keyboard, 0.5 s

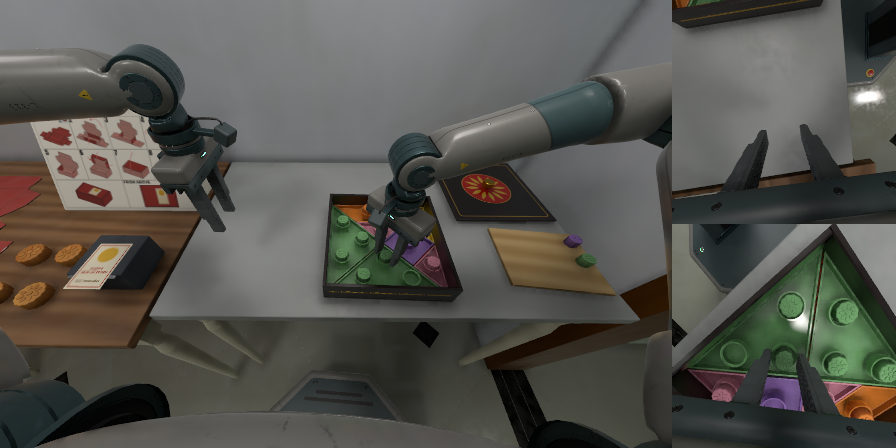R 123 459 303, 0 100 0, -64 0 77, 39. L -247 358 336, 0 100 0, -4 0 -100, 49. Base. Camera 1289, 0 75 66, 100 0 0

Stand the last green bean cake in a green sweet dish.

R> d10 r23
